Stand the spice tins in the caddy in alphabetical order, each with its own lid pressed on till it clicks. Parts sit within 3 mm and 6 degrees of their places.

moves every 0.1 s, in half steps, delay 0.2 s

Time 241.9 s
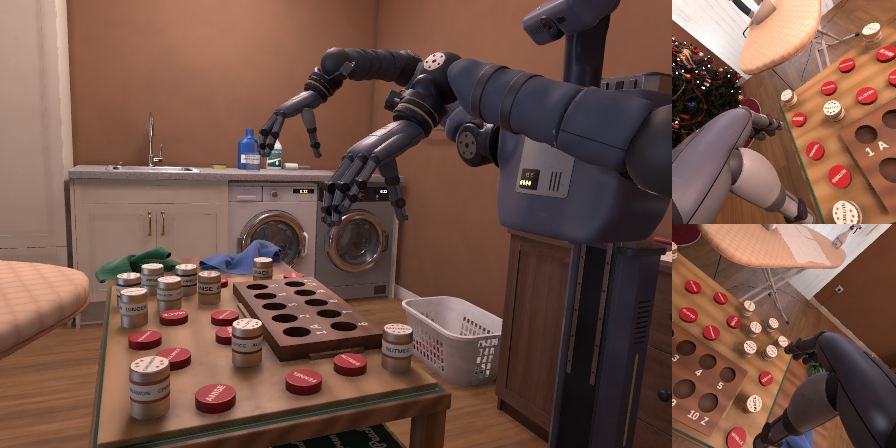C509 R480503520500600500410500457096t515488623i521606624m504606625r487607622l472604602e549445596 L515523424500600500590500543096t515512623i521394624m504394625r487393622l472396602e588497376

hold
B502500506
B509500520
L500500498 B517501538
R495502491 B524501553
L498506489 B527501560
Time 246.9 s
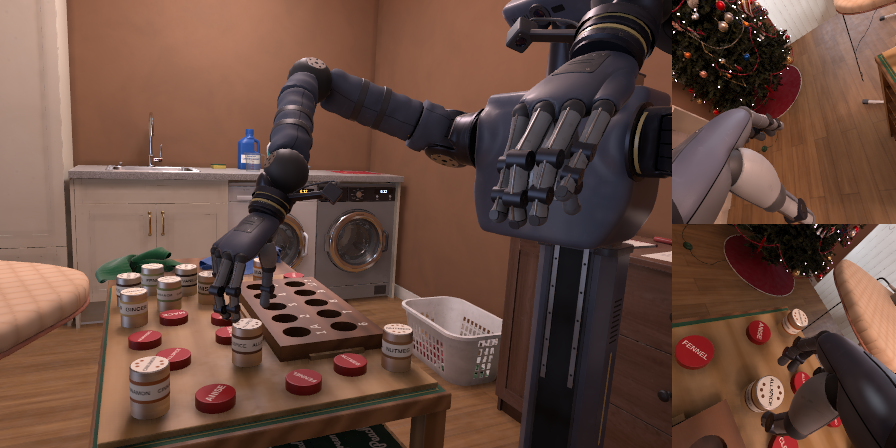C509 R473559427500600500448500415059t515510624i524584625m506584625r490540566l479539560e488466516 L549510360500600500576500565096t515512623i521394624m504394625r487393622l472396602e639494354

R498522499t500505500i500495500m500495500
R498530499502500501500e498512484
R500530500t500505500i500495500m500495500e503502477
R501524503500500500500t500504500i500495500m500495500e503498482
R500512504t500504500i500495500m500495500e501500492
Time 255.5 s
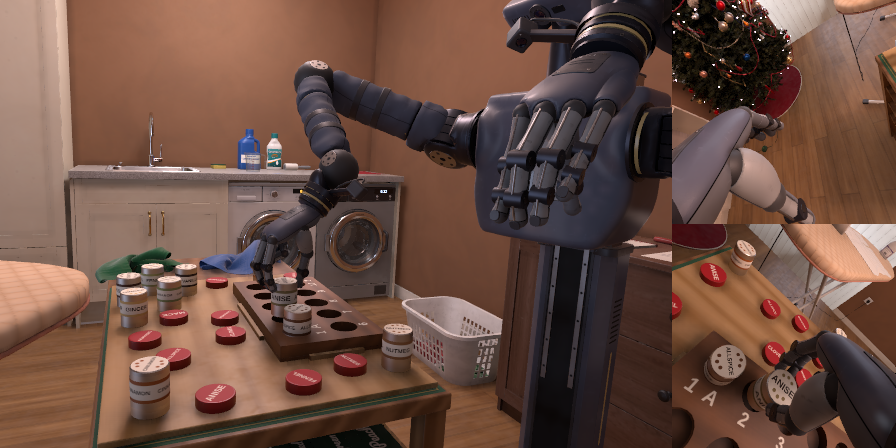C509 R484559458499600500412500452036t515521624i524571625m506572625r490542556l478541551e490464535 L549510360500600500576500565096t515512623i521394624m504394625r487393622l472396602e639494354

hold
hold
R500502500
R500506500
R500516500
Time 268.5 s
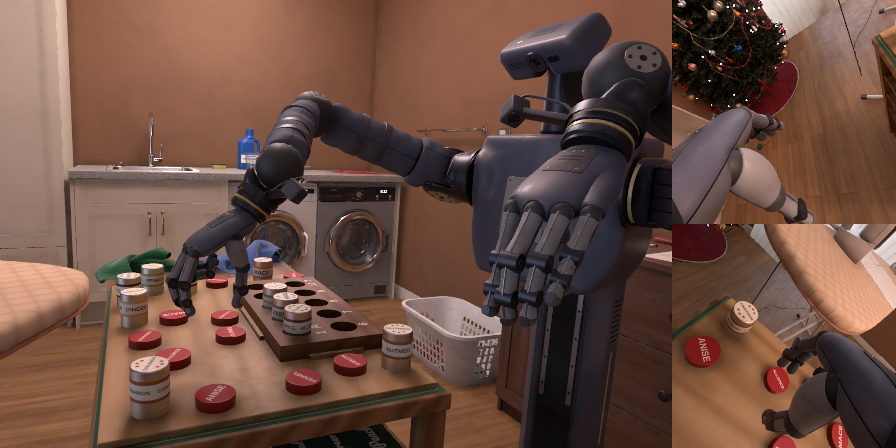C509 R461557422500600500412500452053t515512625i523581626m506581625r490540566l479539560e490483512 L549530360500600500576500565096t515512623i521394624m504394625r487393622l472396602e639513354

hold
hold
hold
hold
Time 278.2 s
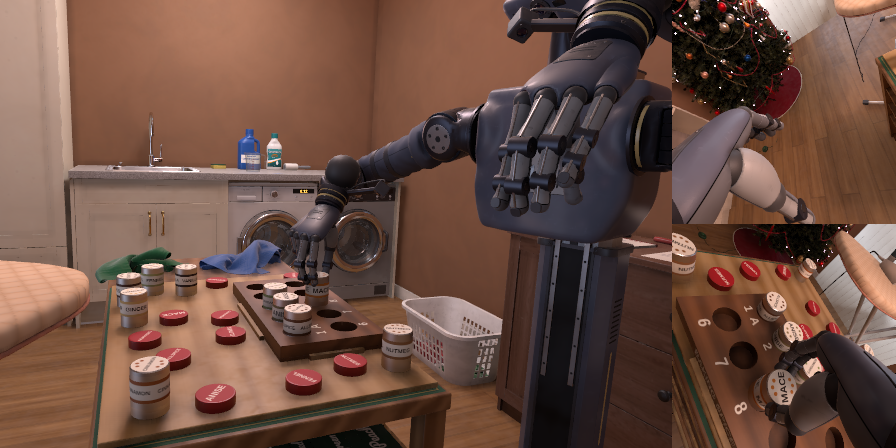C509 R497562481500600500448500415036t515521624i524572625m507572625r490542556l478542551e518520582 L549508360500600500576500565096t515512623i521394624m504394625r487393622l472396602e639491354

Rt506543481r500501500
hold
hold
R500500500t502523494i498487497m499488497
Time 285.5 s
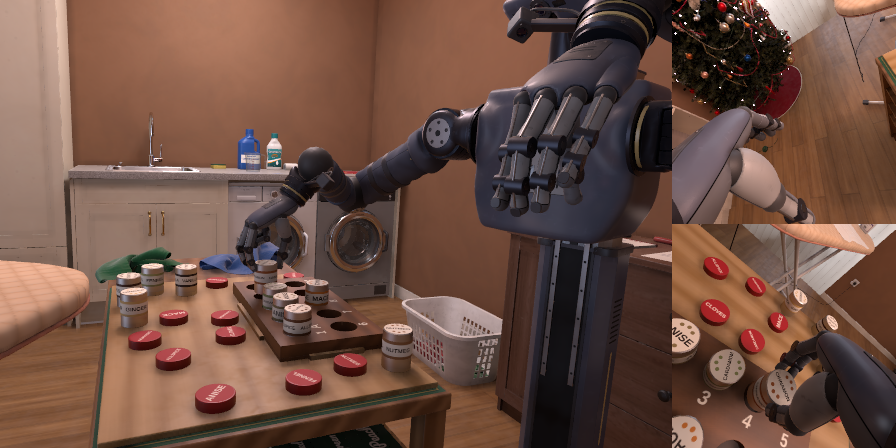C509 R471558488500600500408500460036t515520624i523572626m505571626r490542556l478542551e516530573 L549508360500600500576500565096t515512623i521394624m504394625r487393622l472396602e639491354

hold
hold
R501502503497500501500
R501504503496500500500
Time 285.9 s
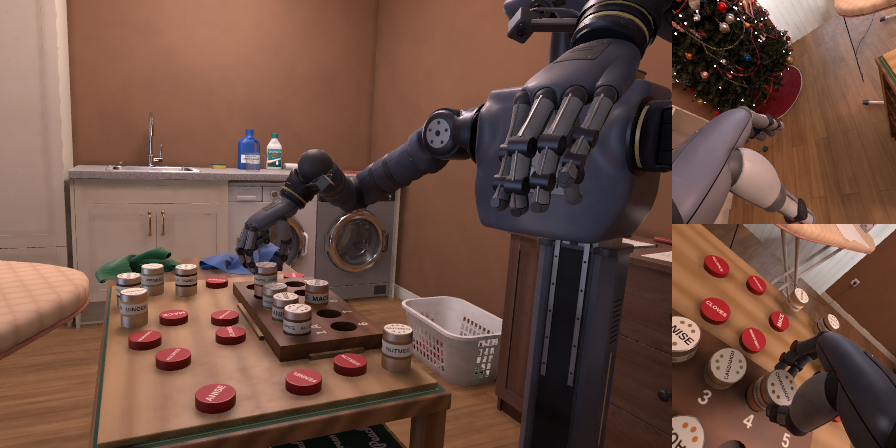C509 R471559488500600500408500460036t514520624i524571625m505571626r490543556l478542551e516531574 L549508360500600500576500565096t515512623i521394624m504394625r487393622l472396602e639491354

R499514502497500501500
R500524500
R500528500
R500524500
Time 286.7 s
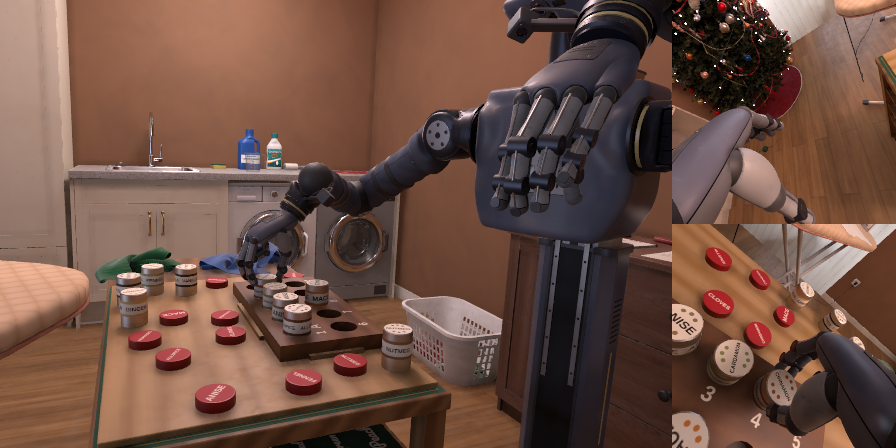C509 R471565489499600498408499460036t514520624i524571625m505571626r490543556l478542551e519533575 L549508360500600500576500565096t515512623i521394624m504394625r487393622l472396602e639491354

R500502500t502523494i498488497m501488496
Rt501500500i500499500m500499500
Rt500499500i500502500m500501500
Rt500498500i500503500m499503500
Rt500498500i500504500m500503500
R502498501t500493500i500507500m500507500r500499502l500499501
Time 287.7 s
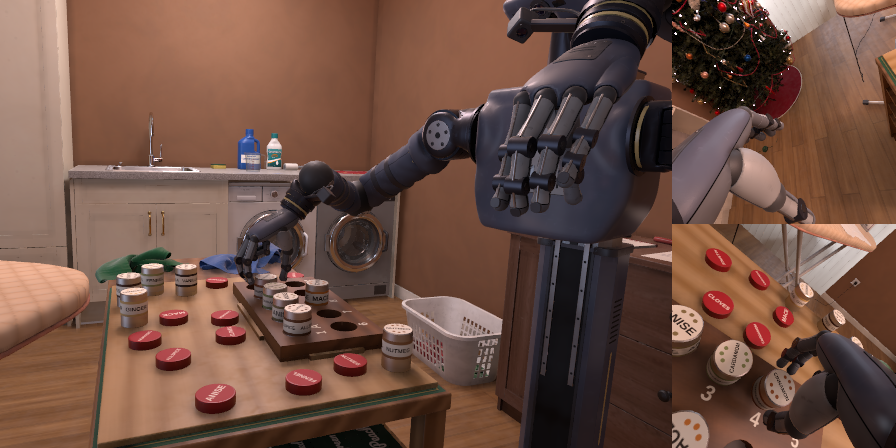C509 R471563489499600498408499460054t514511624i524581626m506581626r490541559l478541553e519533575 L549508360500600500576500565096t515512623i521394624m504394625r487393622l472396602e639491354

R441478498r500499505l500500503
R423486498r500500502l500500502
R407492496r500500502
R396496496500500500500
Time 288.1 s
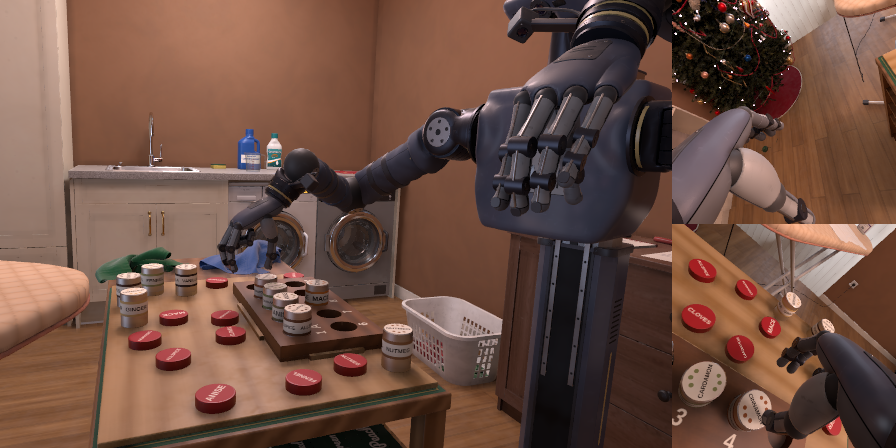C509 R461558488499600498408499460054t515512624i524581626m506582626r490540565l478540558e515530572 L549508360500600500576500565096t515512623i521394624m504394625r487393622l472396602e639491354

R392498496
R393500494
R393502494
R393504494
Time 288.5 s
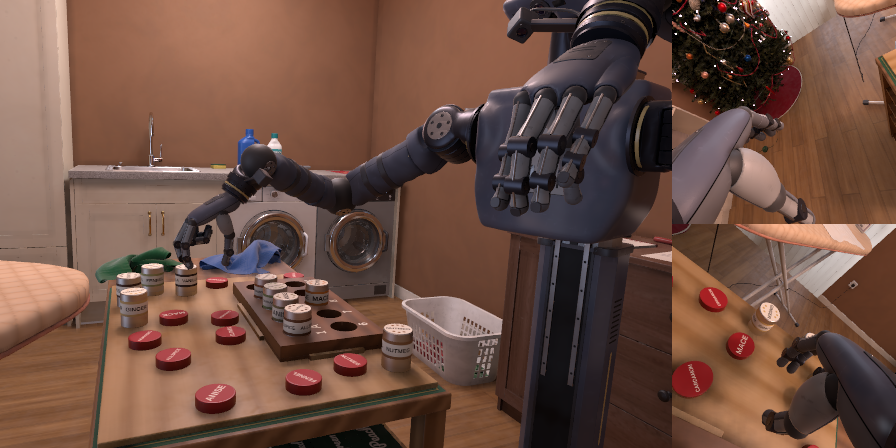C509 R439557487500600499408500460054t515512624i524581626m506582626r490540566l478539559e507530563 L549508360500600500576500565096t515512623i521394624m504394625r487393622l472396602e639491354

R395506495502500501500
R401506495
R418508495
R437512497
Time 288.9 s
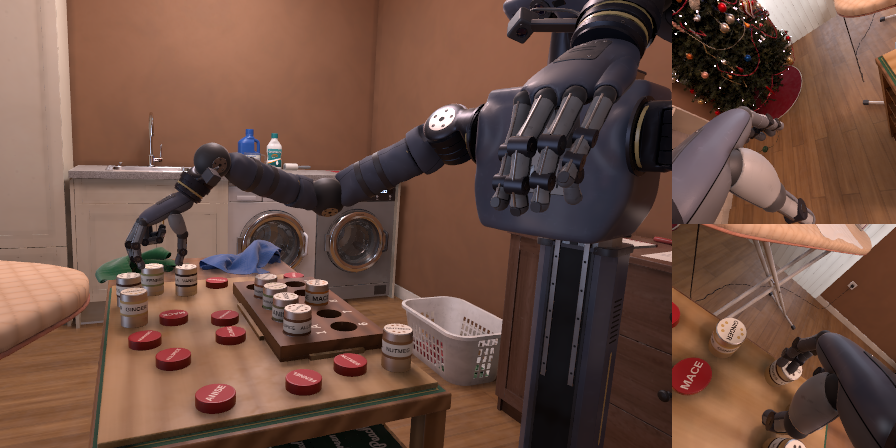C509 R417558486501600499409501460054t515512624i524581626m506582626r490540566l478539559e499530549 L549508360500600500576500565096t515512623i521394624m504394625r487393622l472396602e639491354

R460512499
R477512499
hold
hold
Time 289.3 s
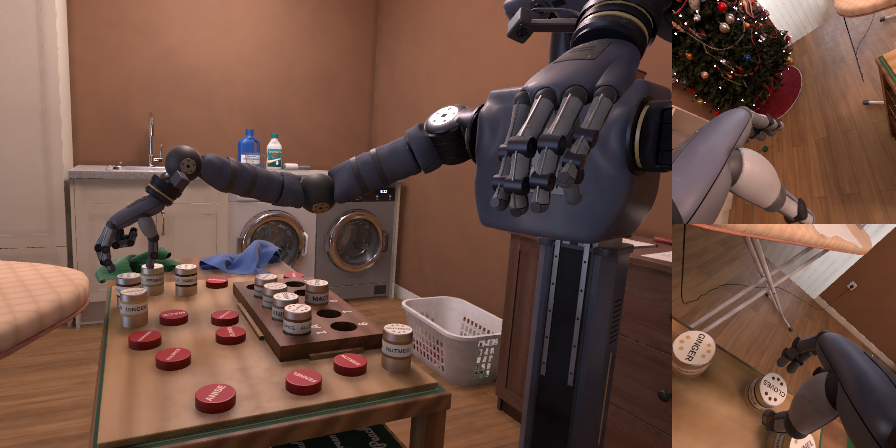C509 R405560486501600499409500460054t515512624i524581626m506582626r490540566l478539559e494526537 L549508360500600500576500565096t515512623i521394624m504394625r487393622l472396602e639491354

R500500500
hold
R500502500t500504500i500496500m500495499
R500512500t500505500i500495500m500494499
R502524501t500505500i500495500m500494500
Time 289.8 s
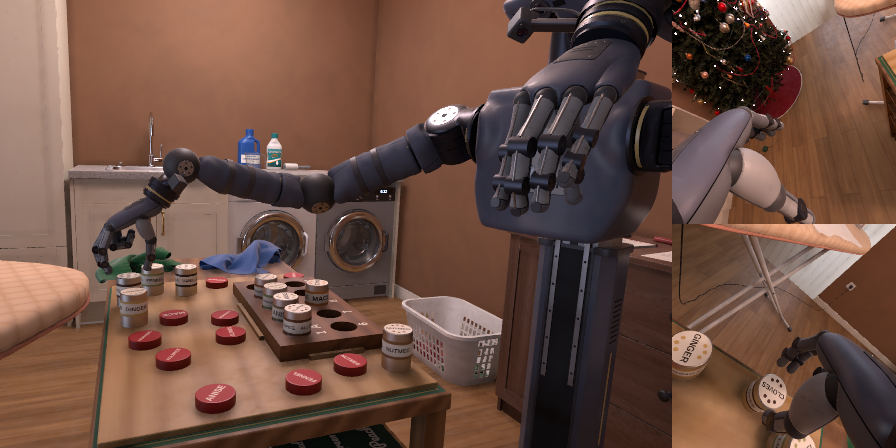C509 R404561486500600499408500460054t515512624i524581626m506582626r490540566l478539559e494526536 L549508360500600500576500565096t515512623i521394624m504394625r487393622l472396602e639491354

R502528501t500504500i500494500m500495500
R500524500t500504500i500494500m500495500
R500512500t500504500i500494500m500495500
Rt500507499i499496499m500497499
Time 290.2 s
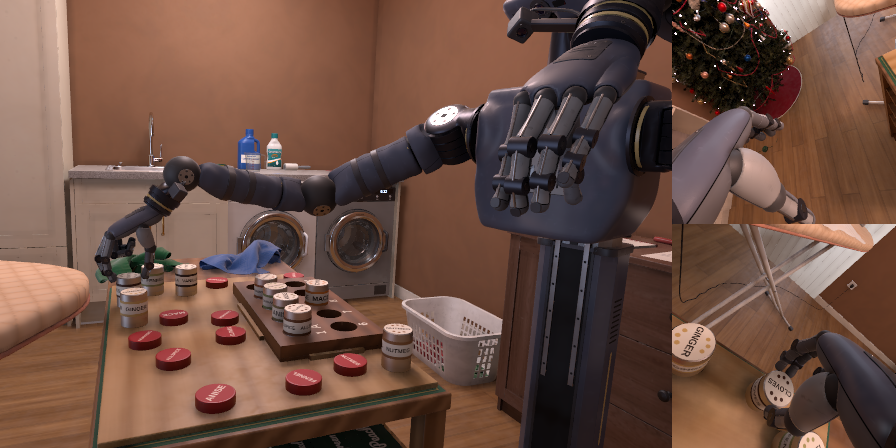C509 R404565486500600499408500460042t515517624i524574626m506574625r490540566l478539559e494528536 L549508360500600500576500565096t515512623i521394624m504394625r487393622l472396602e639491354

R500502500t502524494i498489497m500490496r500500498l501500498
R502500501t504540486i497481494m499483493r500500497
R507486503t505543483i497478493m499480492r500500497l501500497
R519472505t504543483i497476493m500478492r500500497
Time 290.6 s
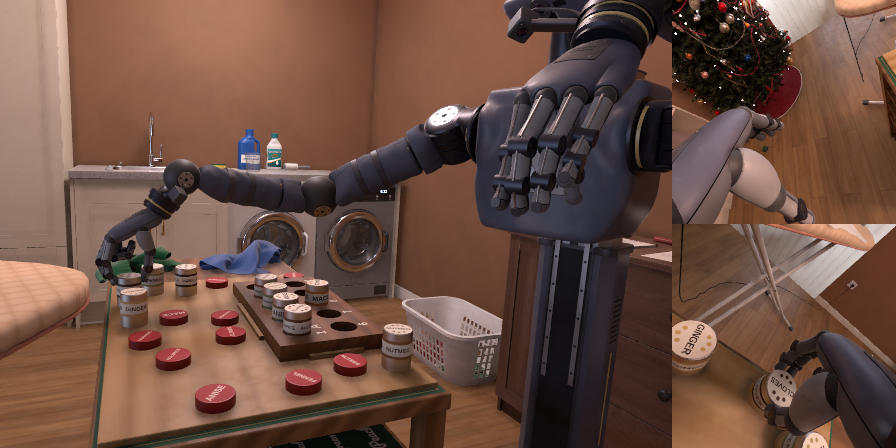C509 R404566486500600499408500460037t515519624i524572625m506572625r490540565l479539558e495528536 L549508360500600500576500565096t515512623i521394624m504394625r487393622l472396602e639491354

R539468511r500500497l500500498
R557472518r500500497l500500498
R577478524t504543482r500500497l500501498
R590480527
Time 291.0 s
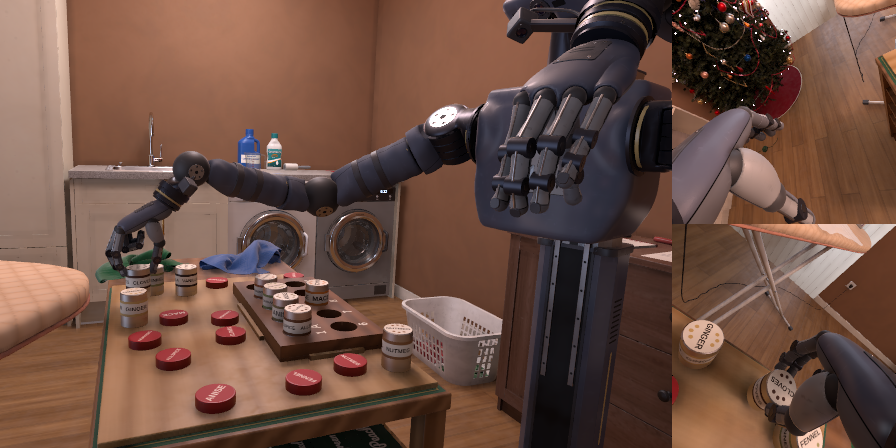C509 R410561487500600500408500460036t515520624i524571625m506572625r490540561l479540555e496529541 L549508360500600500576500565096t515512623i521394624m504394625r487393622l472396602e639491354

R602484530r500501497l500501498
R606486531
R608490532
R608492532m499478491r500501499l500501498
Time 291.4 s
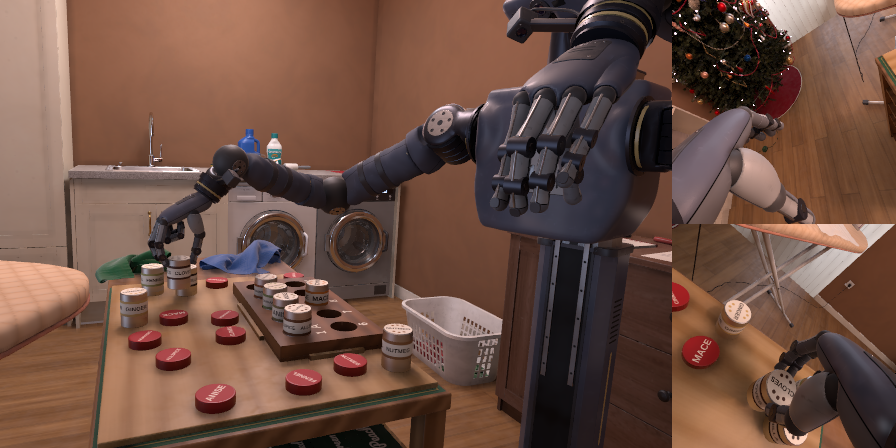C509 R430558493499600499408499460036t515520624i524571626m507572625r490540558l479541553e504530559 L549508360500600500576500565096t515512623i521394624m504394625r487393622l472396602e639491354

R604494530
R596498529
R581502523r499501499
R563506521
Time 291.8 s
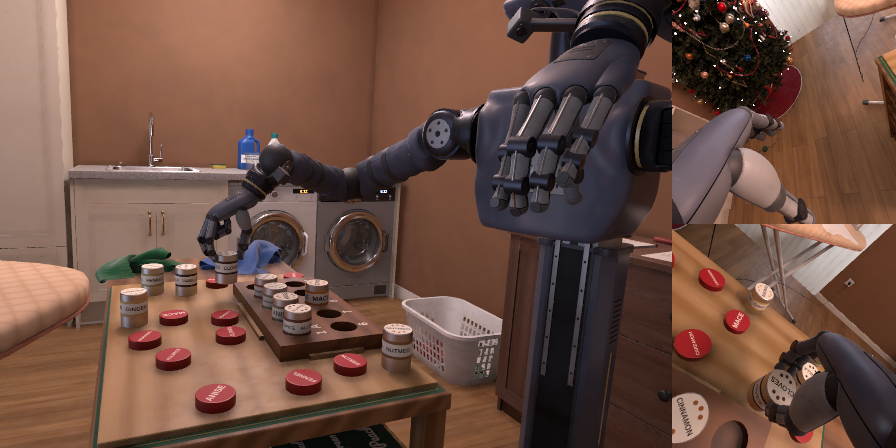C509 R454556500499600499408499460036t515520624i524572626m506572625r490541557l478542551e517524579 L549508360500600500576500565096t515512623i521394624m504394625r487393622l472396602e639491354

R540510514
R523514507
R511508504
hold
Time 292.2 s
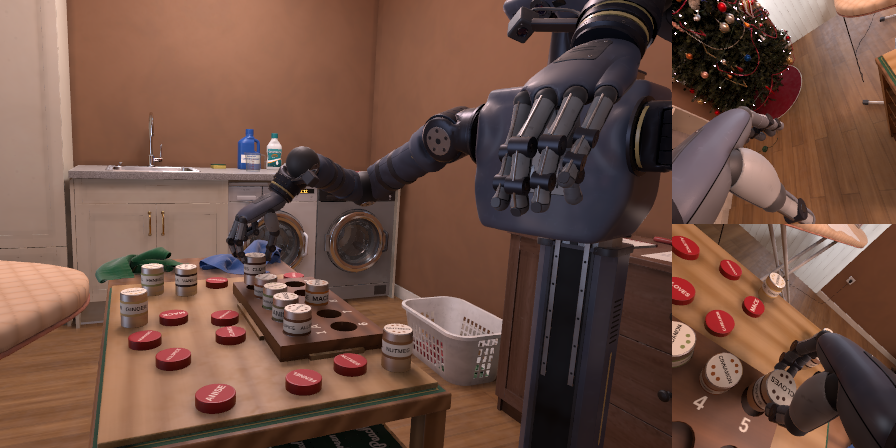C509 R464558503500600499408499460036t515520624i524572626m506572625r490542556l478542551e525527583 L549508360500600500576500565096t515512623i521394624m504394625r487393622l472396602e639491354

R500500500
hold
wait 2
R498504499
R500514500
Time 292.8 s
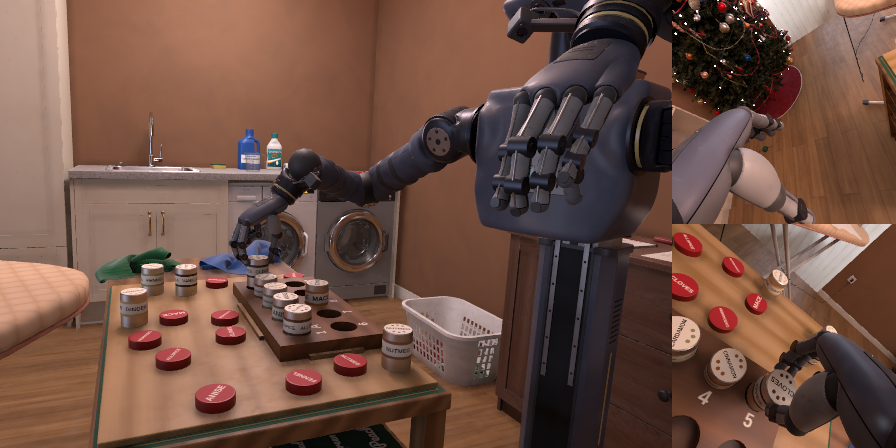C509 R465559504500600499408500460036t515520624i524572626m506572625r490542556l478542551e525527583 L549508360500600500576500565096t515512623i521394624m504394625r487393622l472396602e639491354

R500524500
R501528498
R501524498
R502512501
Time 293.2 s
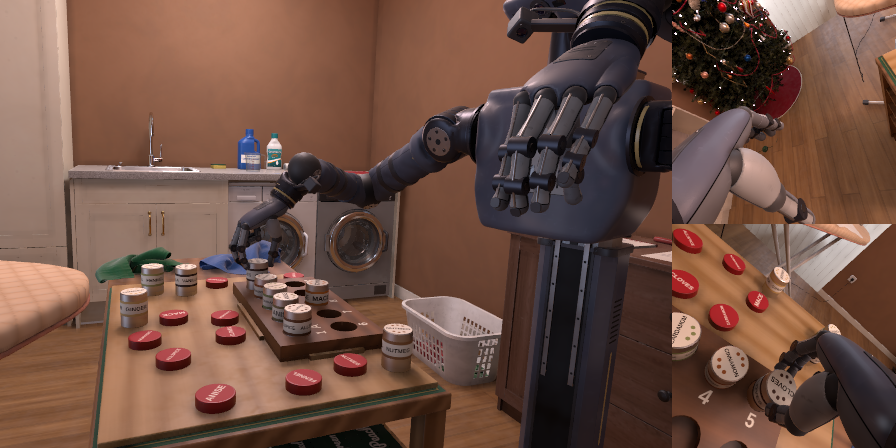C509 R464561504500600500408500460036t515520624i524572626m506572625r490542556l478542551e526528583 L549508360500600500576500565096t515512623i521394624m504394625r487393622l472396602e639491354

R502504501
R500500500
hold
Rt503534489i498482495m499483494r500501500
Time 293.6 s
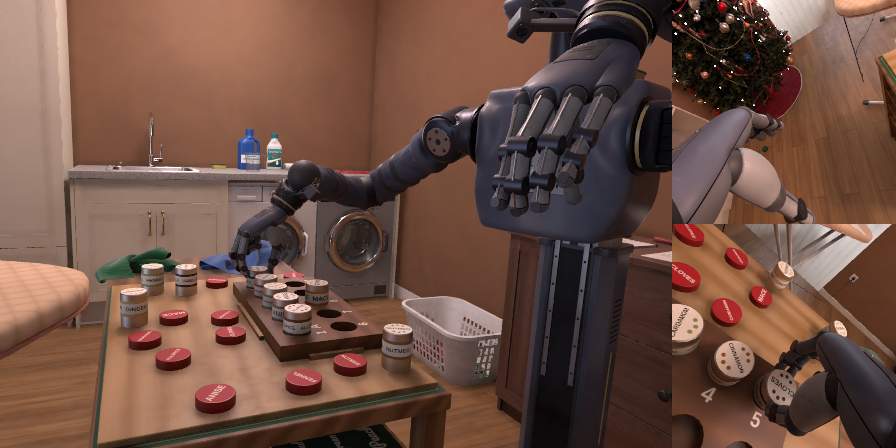C509 R465565503500600499408500460036t515520624i524572626m506572625r490542556l478542551e527530583 L549508360500600500576500565096t515512623i521394624m504394625r487393622l472396602e639491354

Rt501512498i499494499m500494499
R500502500t500499500i500501500m500501500r500499500
Rt500498500i500502500m501502500r500499500
Rt500498500i500503500m500503500
R502500501t500497500i500504500m500504500
R502496501t500491500i499509500m500509500r500500503l500499503
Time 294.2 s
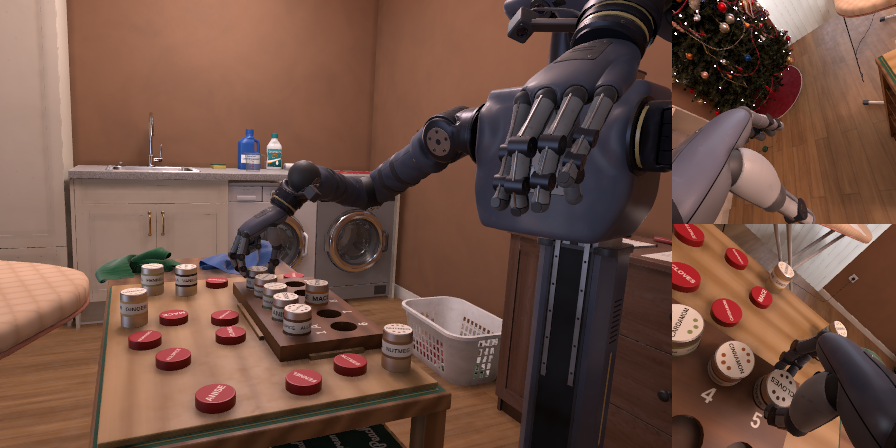C509 R465565503500600499408500460041t515517624i525574626m506574625r490542556l478542551e527530583 L549508360500600500576500565096t515512623i521394624m504394625r487393622l472396602e639491354

R499484502t500494500i499506500m500506500r500499504
R496472500t500497500r500499507l501498506
R482470502t500501500l500499503
R465472501500498500500r500500504
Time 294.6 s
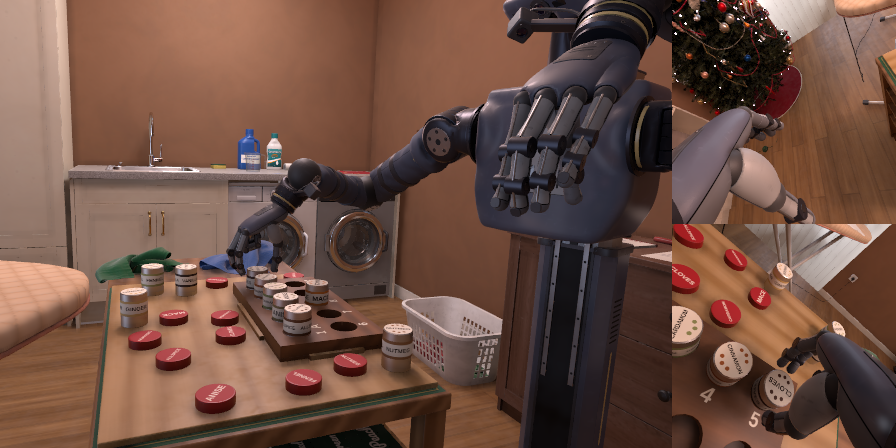C509 R464563504500600499408500460055t515511624i524581626m506582625r490541560l478541553e527529583 L549508360500600500576500565096t515512623i521394624m504394625r487393622l472396602e639491354

R444480501500496500500r500500502l500500502
R426486503500494500500t500501500r500500502e459464488
R412492504500492500500
R403496505500490500500l501500502
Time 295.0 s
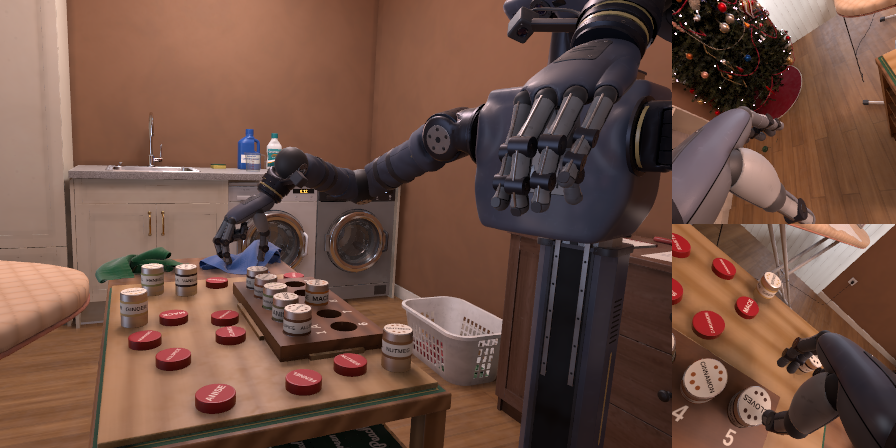C509 R453557504500600500410500457054t515512624i524581626m506582625r490541565l478540557e519523581 L549508360500600500576500565096t515512623i521394624m504394625r487393622l472396602e639491354

R400500503499490502500
R398500503499492502500
R398504503499492502500
R400506502499492502500
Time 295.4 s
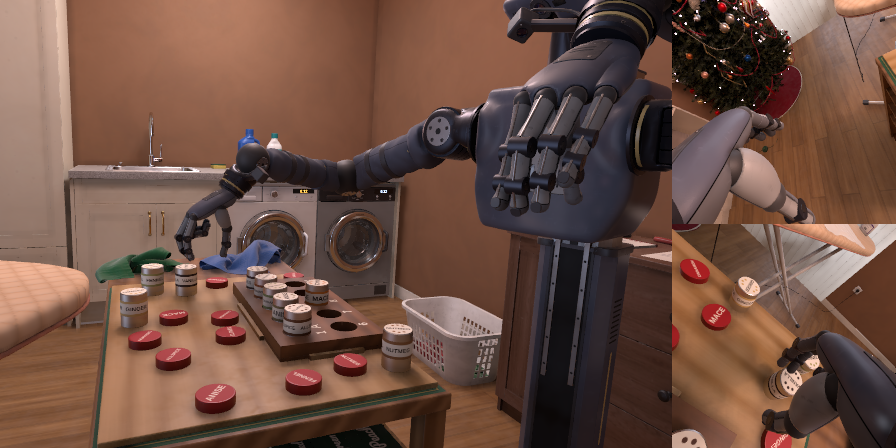C509 R435557505500600500412500452054t515512624i524581626m506582625r490541566l479540559e511519576 L549508360500600500576500565096t515512623i521394624m504394625r487393622l472396602e639491354

R411510501499492502500
R426512501502492501500
R446514500
R464516499501496503500
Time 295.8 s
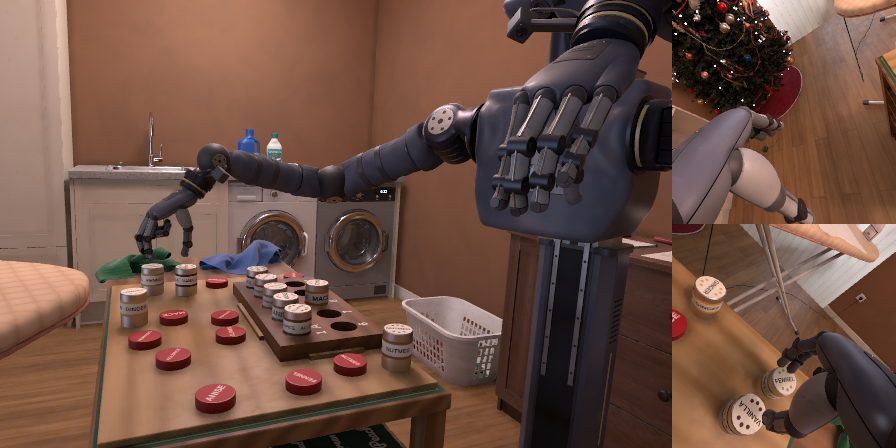C509 R415558506500600500415500447054t515512624i524581626m506582625r490541566l479540559e502523562 L549508360500600500576500565096t515512623i521394624m504394625r487393622l472396602e639491354

R484512498499498502500
R496504499
hold
hold
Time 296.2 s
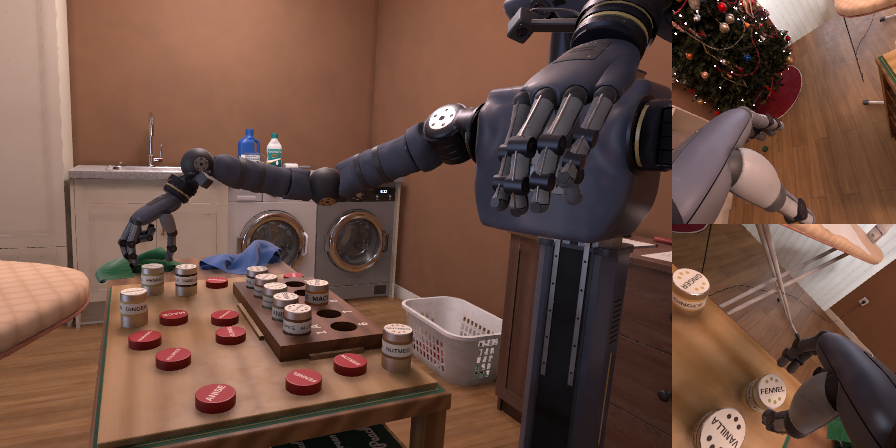C509 R408561506500600500417500445054t515512624i524581626m506582625r490541566l479540559e498524554 L549508360500600500576500565096t515512623i521394624m504394625r487393622l472396602e639491354

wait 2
R500514500t500505500i500495500m500495500
R500526500
R500528500t500505500i500495500m500495500
R500522500t500504500i500494500m500495500
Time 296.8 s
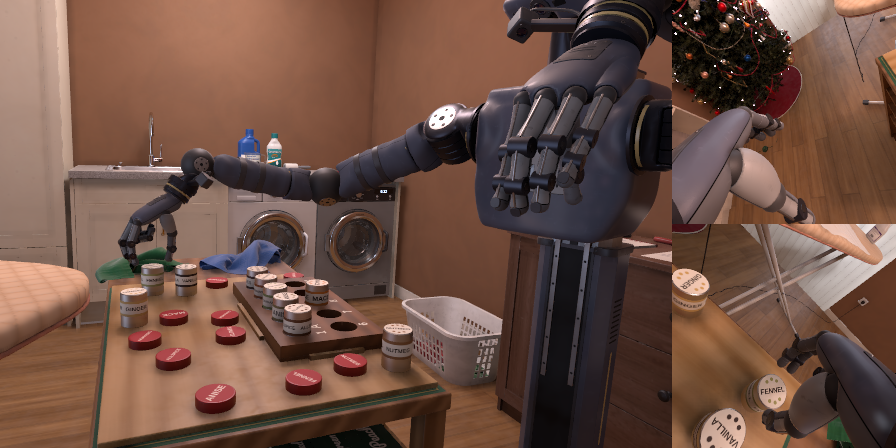C509 R408562506500600500416500445052t515513625i524580626m506581625r490541566l479540559e498524554 L549508360500600500576500565096t515512623i521394624m504394625r487393622l472396602e639491354

R502514501t500504500i500494500m500495500
Rt500504500i500494500m500495500
R500500500t500507499i500495499m500497499
R500498500t502525494i499488497m500489496r500500498l500500498
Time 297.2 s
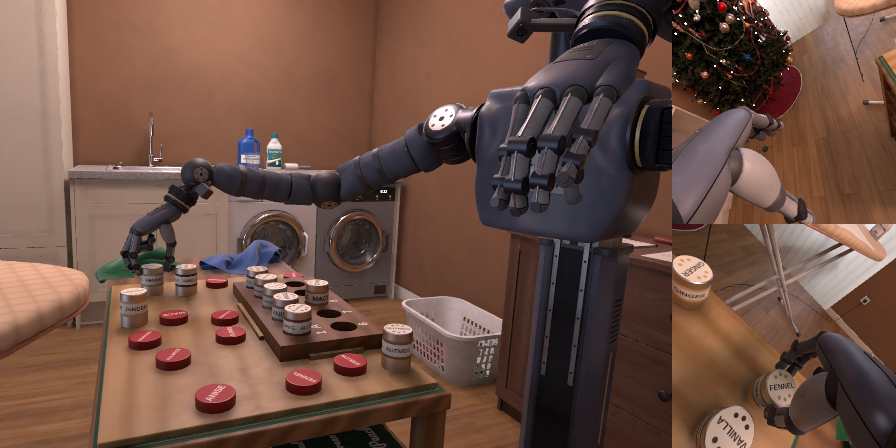C509 R408566506500600500416500445041t515518625i524573626m506574626r490541566l479540559e499526554 L549508360500600500576500565096t515512623i521394624m504394625r487393622l472396602e639491354

R500482500t504540486i498481494m499482493r500500497
R500462500t505544482i497478493m499480492l501500497
R503444499t505544481i497476492m499478491r500500497
R506440496t505544482r500500497l501501498
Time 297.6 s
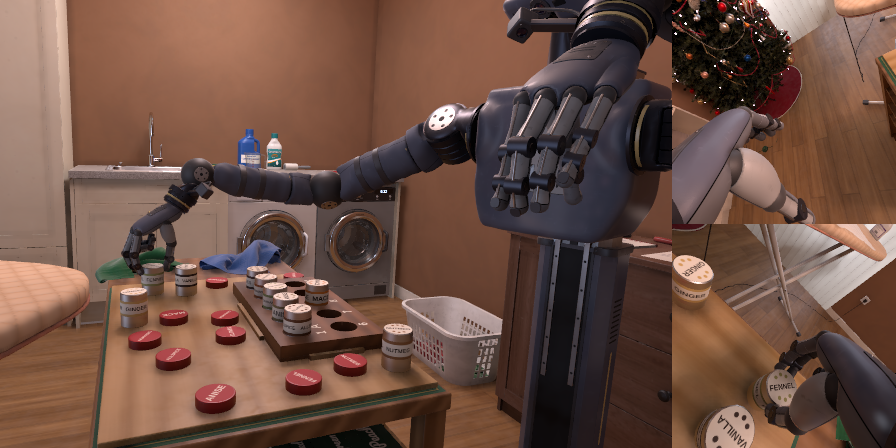C509 R408565506500600500417500445037t515520624i524572626m506572625r490541564l479540558e499525554 L549508360500600500576500565096t515512623i521394624m504394625r487393622l472396602e639491354

R519440490500498500500t505543482l500500498
R533444483r500500497l500500498
R552452473500496500500
R569460463500494500500r500501497l500501498
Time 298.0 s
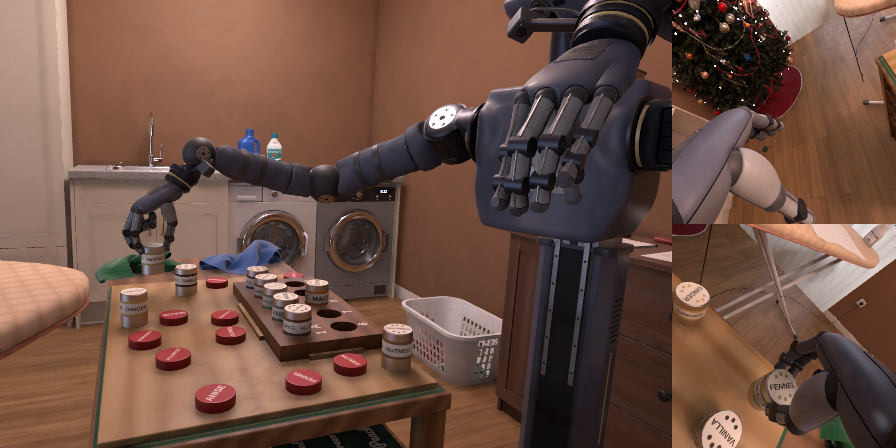C509 R410553505500600500417500445036t515521624i525572625m505572625r490540561l479540555e498522555 L549508360500600500576500565096t515512623i521394624m504394625r487393622l472396602e639491354

R584472456500494500500
R593482451501494498500
R598488448499492497500r500501498l500501498
R598492448499492497500
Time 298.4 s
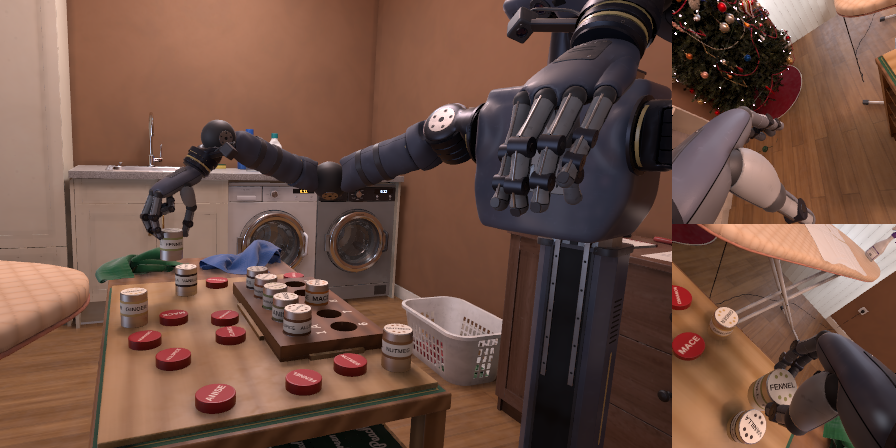C509 R426544496499600500419499441036t515521624i525572625m505572625r490541558l479541553e502520563 L549508360500600500576500565096t515512623i521394624m504394625r487393622l472396602e639491354

R598496448500492500500
R596498448500492500500i496475492r499501499
R596500448499492497500
R596500448499492497500
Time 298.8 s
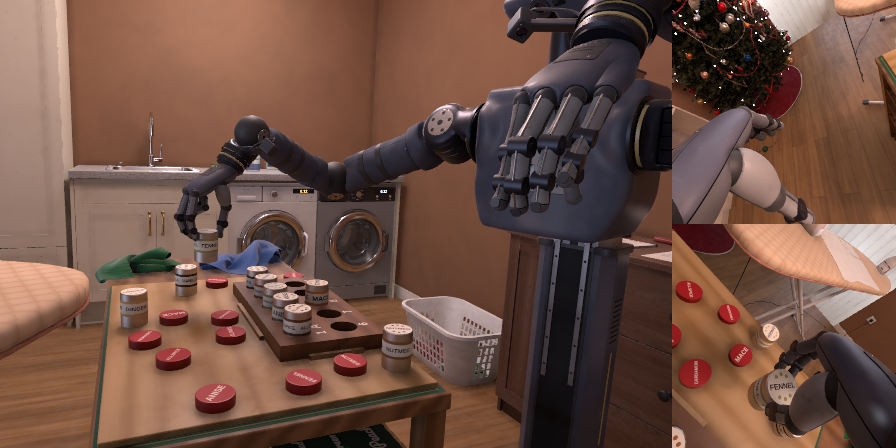C509 R444543486499600500422499438036t515521624i525572625m505572625r490542556l478542551e504521566 L549508360500600500576500565096t515512623i521394624m504394625r487393622l472396602e639491354

R598502448501492498500
R598502448500494500500
R596504448500494500500
R596508448500492500500
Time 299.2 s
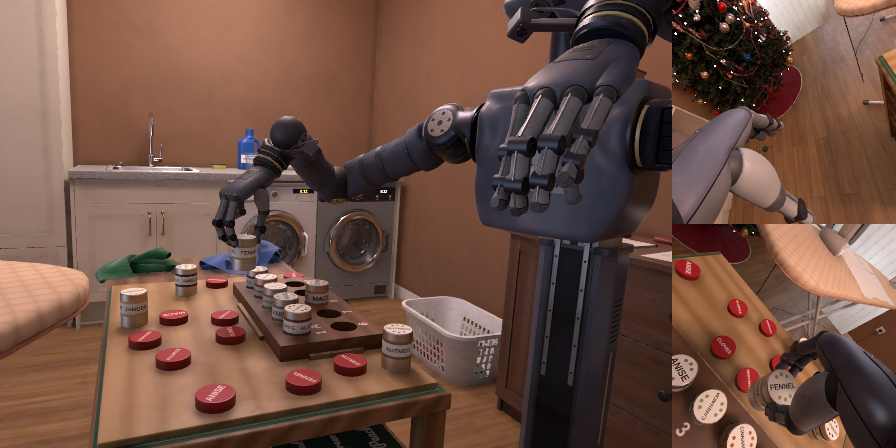C509 R465543475500600500426500433036t515521624i523572625m504571625r490542556l478542551e504524564 L549508360500600500576500565096t515512623i521394624m504394625r487393622l472396602e639491354

R596512448501492498500
R596516448499492497500
R593522451498492499500
R587530453500494500500
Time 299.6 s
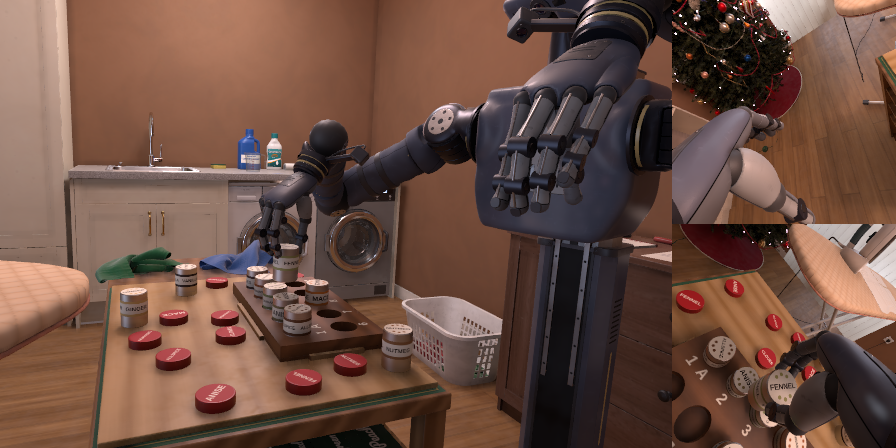C509 R486545464499600500429500430036t515521624i523572625m504571625r490542556l478542551e503531554 L549508360500600500576500565096t515512623i521394624m504394625r487393622l472396602e639491354

R574538460500494500500t504544482m501479492r500501500
R557542469
R537542482501496498500
R521536491
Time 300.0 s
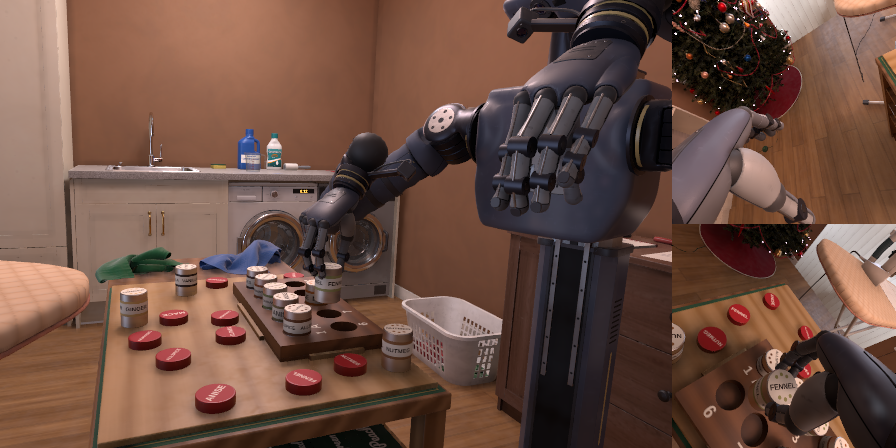C509 R504551454499600500433499426036t515521624i523572625m505572625r490543556l478542551e504541542 L549508360500600500576500565096t515512623i521394624m504394625r487393622l472396602e639491354

R509522495
hold
R500500500
hold
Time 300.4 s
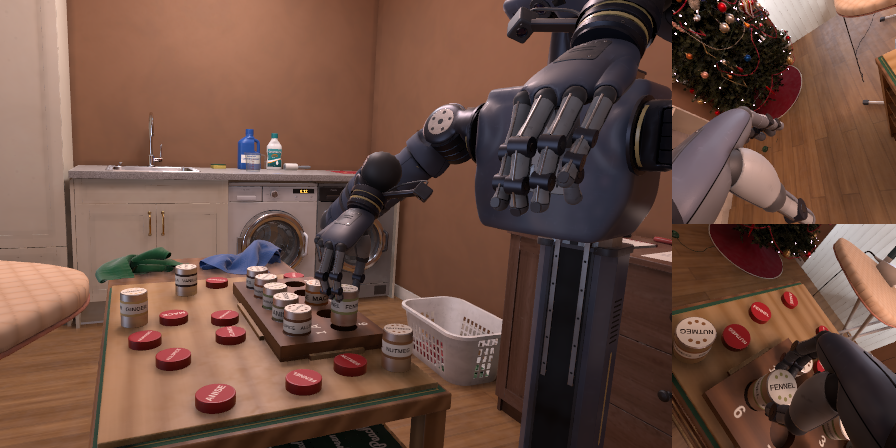C509 R510559451500600500434500425036t515521624i523572625m505572625r490543556l478542551e508545540 L549508360500600500576500565096t515512623i521394624m504394625r487393622l472396602e639491354

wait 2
R500502500
R503506499
R502516501
R500524500
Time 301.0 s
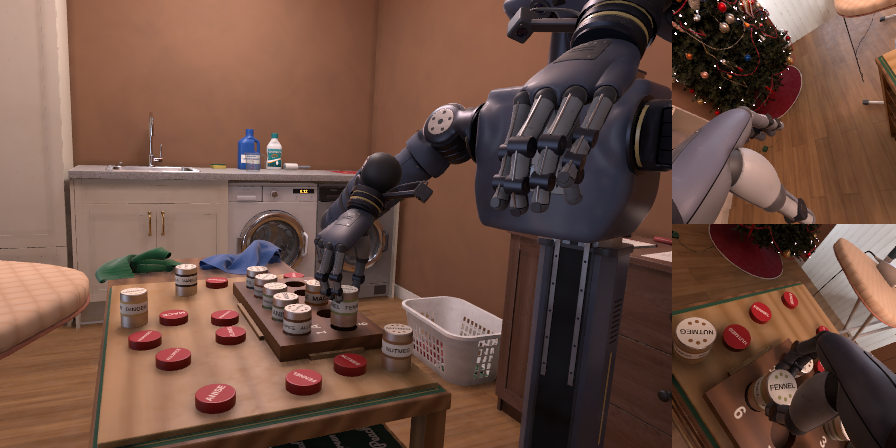C509 R510559451500600500434500425036t515521624i523572625m505572625r490543556l478542551e508545541 L549508360500600500576500565096t515512623i521394624m504394625r487393622l472396602e639491354

R500526500
R500524500
R500514500t503544481
hold
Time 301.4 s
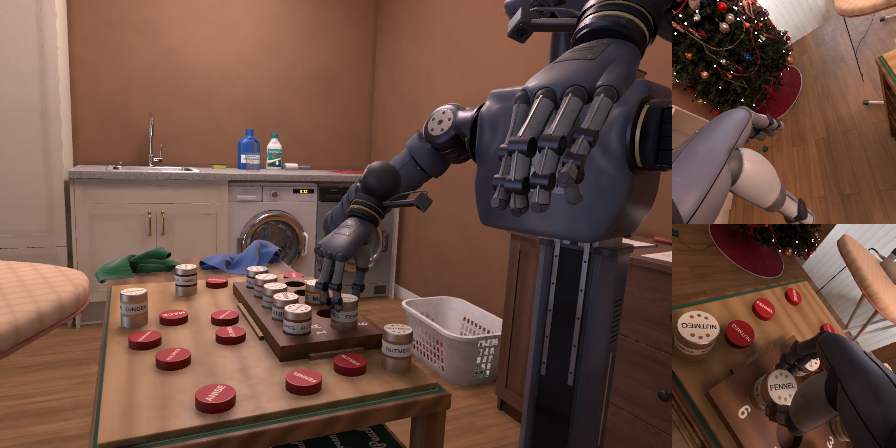C509 R510564451500600500434500425036t515521624i523572625m505572625r490543556l478542551e510546543 L549508360500600500576500565096t515512623i521394624m504394625r487393622l472396602e639491354

hold
R500502500t502524494i499487497m500488497
Rt501500500i499500500m500499500
Rt501498500i500502500m500501500
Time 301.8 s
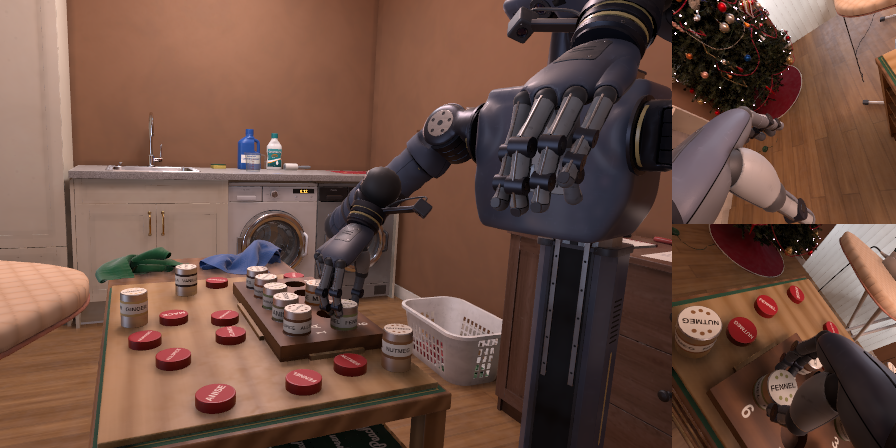C509 R510565451500600500434500425036t513521624i523572625m505572625r490543556l478542551e510546543 L549508360500600500576500565096t515512623i521394624m504394625r487393622l472396602e639491354

Rt501498500i500503500m500502500
R502500501t501498500i500504500m500503500
R501496503t501493500i500507500m500508500r500499502l500499501
R499484502t501492500i500507500m501509500r500497503l501497503
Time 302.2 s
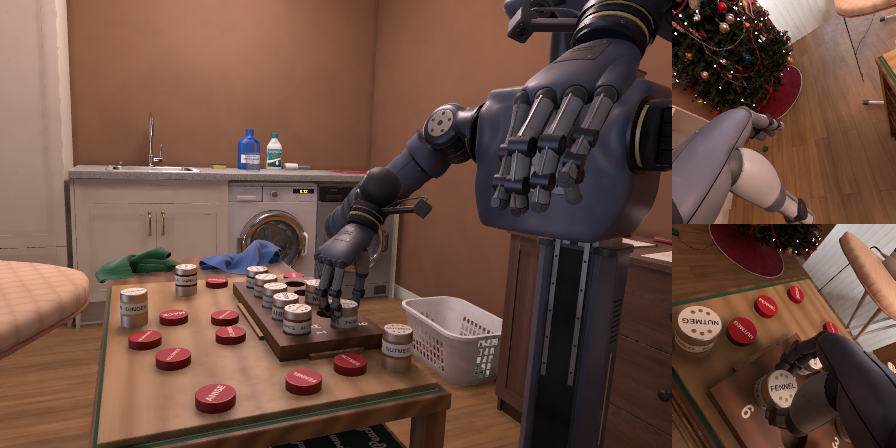C509 R510565451500600500434500425041t514518624i523574626m505574626r490543556l478542551e510546543 L549508360500600500576500565096t515512623i521394624m504394625r487393622l472396602e639491354

R490472503t501495500i500504500m501505500r500499505l501498505
R466468504t500499500m501500500r500499503
R441470507t500501500r500501504l500500502
R415476509r500499505l500500503
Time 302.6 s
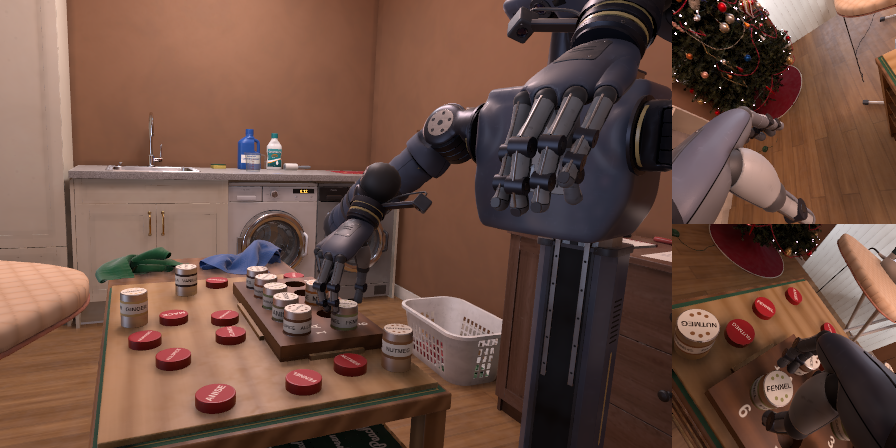C509 R509562451500600500434500425056t515511624i523581626m506583626r490541559l479539554e509545543 L549508360500600500576500565096t515512623i521394624m504394625r487393622l472396602e639491354

R397484511t500501500r500499505
R388490512l500500503
R388492512
R388496512l501500501
